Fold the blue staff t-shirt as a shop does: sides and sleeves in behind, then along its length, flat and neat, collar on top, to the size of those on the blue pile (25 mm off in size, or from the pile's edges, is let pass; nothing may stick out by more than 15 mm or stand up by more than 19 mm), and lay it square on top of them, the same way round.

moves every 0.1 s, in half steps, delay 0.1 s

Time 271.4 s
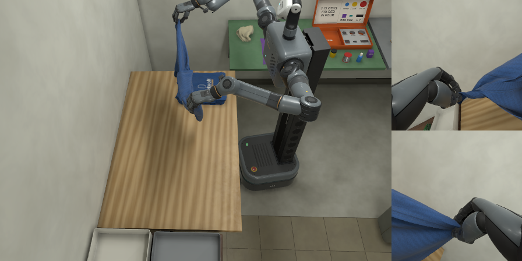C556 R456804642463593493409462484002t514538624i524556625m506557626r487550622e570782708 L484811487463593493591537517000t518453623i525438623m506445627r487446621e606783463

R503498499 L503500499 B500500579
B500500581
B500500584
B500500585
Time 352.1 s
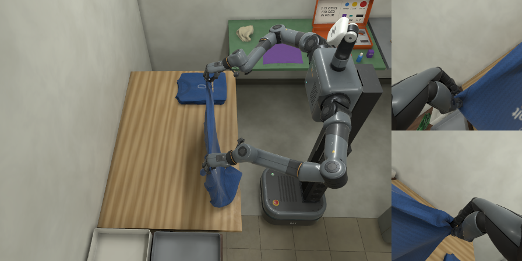C556 R500839561469595500405469501000t515539624i524553625m506550626r487548621e601814626 L500845428470595500595530500002t515465624i524446625m506445626r487453621e617787387

hold
hold
hold
hold
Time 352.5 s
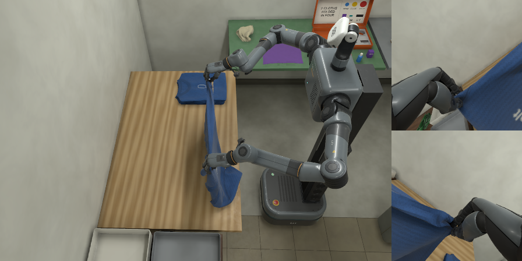C556 R501839561469595500405469501000t515539624i524553625m506550626r487548621e601814626 L500845428469595500595531500002t515465624i524446625m506445626r487453621e617787387

hold
hold
hold
hold
hold
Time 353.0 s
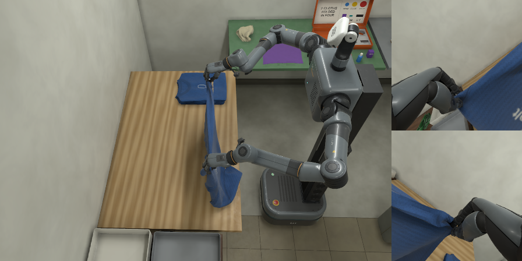C556 R501839561469595500405469501000t515539624i524553625m506550626r487548621e601814626 L500845428469595500595531500002t515465624i524446625m506445626r487453621e617787387

hold
hold
hold
hold
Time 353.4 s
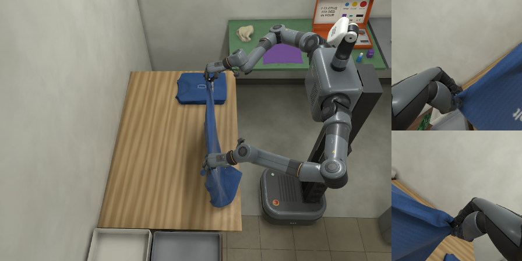C556 R500839561469595500405469501000t515539624i524553625m506550626r487548621e601814626 L500845428470595500595531500002t515465624i524446625m506445626r487453621e617787387

hold
hold
hold
hold
hold
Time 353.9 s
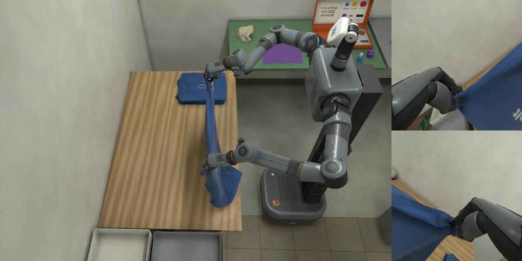C556 R501839561469595500405469501000t515539624i524553625m506550626r487548621e601814626 L500845428469595500595531500002t515465624i524446625m506445626r487453621e617787387

hold
hold
R491506504 L491506499499500502500
R483514509502500501500 L485512502
R477518512501500503500 L478518506
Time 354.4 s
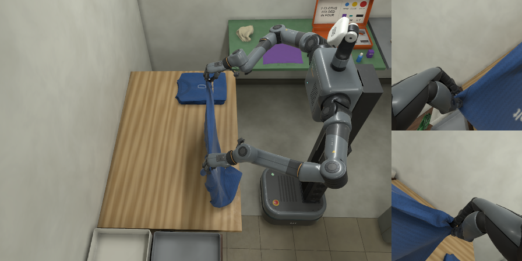C556 R500839561469595500405469501000t515539624i524553625m506550626r487548621e601814626 L499846428469595500595531499002t515465624i524446625m506445626r487453621e616788388

R473520514501500503500 L473520507501500503500
R470522515501500503500 L470522508
R470524515501500503500 L471526510498498503500
R469528517501500503500 L468526511498498503500
